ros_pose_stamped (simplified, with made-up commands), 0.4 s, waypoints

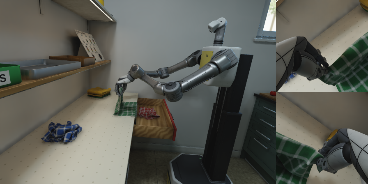R 791 -218 950, 8 -1 -100, 99 -7 8, 0, tips 18 46 133, 25 58 136, 7 56 135, -11 51 131. L 764 57 969, 9 0 -100, -100 0 -9, 0, tips 18 -45 134, 25 -58 136, 7 -57 136, -11 -51 131. Base. Camera 597 1216 1313, 2 -96 -26, -100 -4 7
right_pose: {position: {x: 0.7906, y: -0.2180, z: 0.9503}, orientation: {x: 0.731, y: 0.681, z: 0.027, w: 0.030}}
right_gripper: {position: 0.0000}
right_thumb: {thumb_x: 0.0180, thumb_y: 0.0463, thumb_z: 0.1327}
right_index: {index_x: 0.0252, index_y: 0.0575, index_z: 0.1358}
right_middle: {middle_x: 0.0065, middle_y: 0.0557, middle_z: 0.1349}
right_ring: {ring_x: -0.0112, ring_y: 0.0512, ring_z: 0.1312}
left_pose: {position: {x: 0.7641, y: 0.0566, z: 0.9688}, orientation: {x: -0.707, y: 0.706, z: -0.031, w: 0.031}}
left_gripper: {position: 0.0000}
left_thumb: {thumb_x: 0.0177, thumb_y: -0.0452, thumb_z: 0.1340}
left_index: {index_x: 0.0254, index_y: -0.0577, index_z: 0.1357}
left_middle: {middle_x: 0.0068, middle_y: -0.0566, middle_z: 0.1356}
left_ring: {ring_x: -0.0111, ring_y: -0.0512, ring_z: 0.1315}
base: {forward: 0.0000, left: 0.0000, turn_left: 0.000}

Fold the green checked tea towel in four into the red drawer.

right_pose: {position: {x: 0.7697, y: -0.2190, z: 0.9266}, orientation: {x: 0.732, y: 0.681, z: 0.013, w: 0.016}}
right_thumb: {thumb_x: 0.0218, thumb_y: 0.0784, thumb_z: 0.1155}
right_index: {index_x: 0.0201, index_y: 0.0344, index_z: 0.1243}
right_middle: {middle_x: 0.0055, middle_y: 0.0450, middle_z: 0.1296}
right_ring: {ring_x: -0.0112, ring_y: 0.0511, ring_z: 0.1311}
left_pose: {position: {x: 0.7407, y: 0.0554, z: 0.9416}, orientation: {x: -0.707, y: 0.707, z: -0.015, w: 0.015}}
left_thumb: {thumb_x: 0.0188, thumb_y: -0.0536, thumb_z: 0.1308}
left_index: {index_x: 0.0241, index_y: -0.0508, index_z: 0.1328}
left_middle: {middle_x: 0.0066, middle_y: -0.0535, middle_z: 0.1343}
